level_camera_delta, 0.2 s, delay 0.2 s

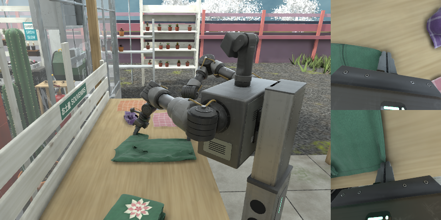R 145 672 1275, -1 100 -5, -4 5 100, 2. L -185 669 1348, -44 87 21, 47 3 88, 2. Base. Camera 1486, 0 36 93, 100 0 0

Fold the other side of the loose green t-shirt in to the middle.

R501501498500500499498 L499500498500500500498 B500500500
